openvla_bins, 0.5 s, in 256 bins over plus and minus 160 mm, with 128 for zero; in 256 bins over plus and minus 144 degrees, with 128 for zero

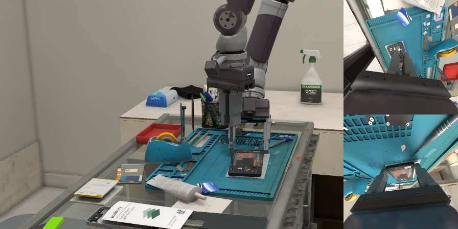R 192 82 1429, -9 93 -36, 98 2 -19, 74. L 130 11 1268, 3 96 26, -74 -15 65, 14. Base. Camera 486, -3 -96 -26

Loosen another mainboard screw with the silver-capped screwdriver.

128 128 128 128 128 128 184 131 128 127 126 77 114 0 128 128 128
